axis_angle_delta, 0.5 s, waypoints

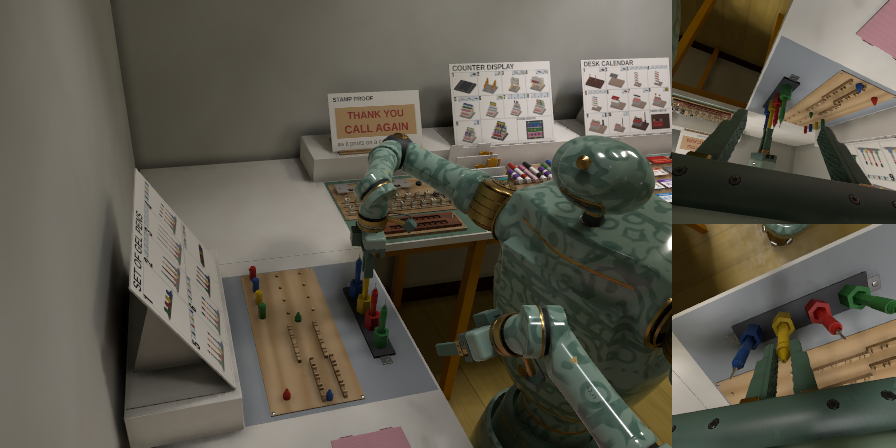R 365 -345 126, 0 1 -100, 40 92 1, 15. L 385 -7 197, -2 -71 -71, 100 -2 0, 80. Base. Camera 990 510 901, -45 -72 -53, -87 50 5

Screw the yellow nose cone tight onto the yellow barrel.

right position: 0.1 0.0 -0.3; rotation: 0.00 0.00 1.00 13.2; gripper: 1.2
base: 0.0 0.0 0.0
